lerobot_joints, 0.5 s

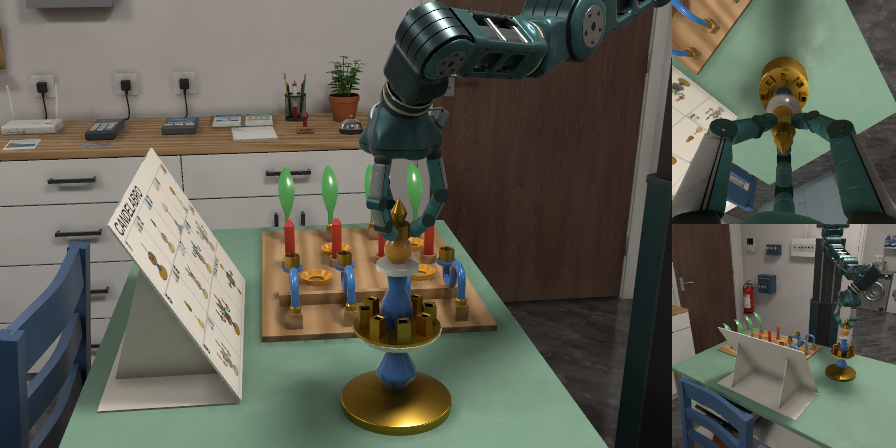R joints -14 67 30 -39 -109 -78, 645 77 257, 0 0 -100, 12 99 0, 21, tips 0 -19 151, 16 9 152, -17 10 152. Torso joints 833. Base. Camera 1166 828 571, -47 -82 -32, -87 50 -1
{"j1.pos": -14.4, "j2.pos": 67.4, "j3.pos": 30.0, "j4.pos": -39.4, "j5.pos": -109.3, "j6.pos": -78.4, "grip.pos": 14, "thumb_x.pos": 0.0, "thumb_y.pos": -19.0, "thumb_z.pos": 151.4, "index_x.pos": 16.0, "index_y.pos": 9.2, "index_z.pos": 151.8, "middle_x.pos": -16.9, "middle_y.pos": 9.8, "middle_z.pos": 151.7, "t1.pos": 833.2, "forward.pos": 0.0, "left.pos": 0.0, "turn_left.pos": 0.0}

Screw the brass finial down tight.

{"j1.pos": -14.9, "j2.pos": 58.1, "j3.pos": 50.9, "j4.pos": -41.7, "j5.pos": -104.8, "j6.pos": -102.0, "grip.pos": 19, "thumb_x.pos": 0.0, "thumb_y.pos": -22.1, "thumb_z.pos": 151.7, "index_x.pos": 18.3, "index_y.pos": 11.0, "index_z.pos": 152.2, "middle_x.pos": -19.5, "middle_y.pos": 11.4, "middle_z.pos": 152.0, "t1.pos": 833.3, "forward.pos": 0.0, "left.pos": 0.0, "turn_left.pos": 0.0}
